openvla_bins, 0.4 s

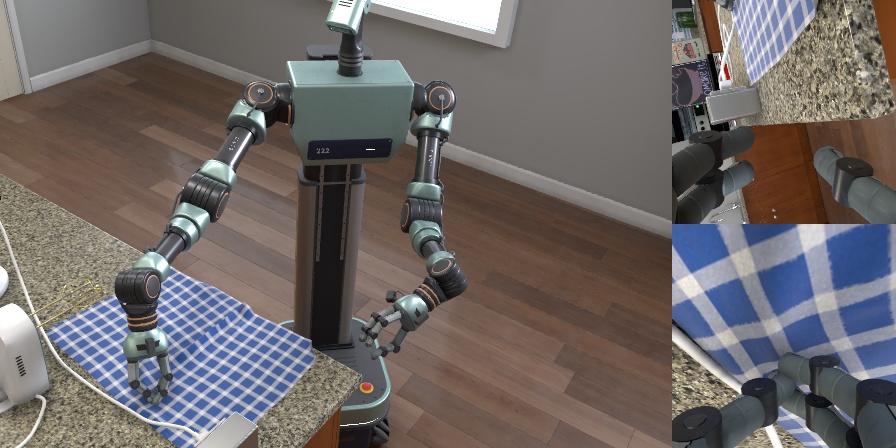R -381 357 1435, 8 98 15, 85 -15 50, 0, tips 0 -2 146, 12 5 146, -12 4 148. L 80 265 1503, -75 61 -26, 36 70 61, 36, tips 0 27 145, 12 -26 147, -12 -26 147. Camera 2061, 6 -82 -56

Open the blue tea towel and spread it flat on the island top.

126 95 132 144 132 120 3 128 113 131 128 138 130 128 141 130 127 129 128 128 128 128 73 128 128 128 128 128 128 128 128 128
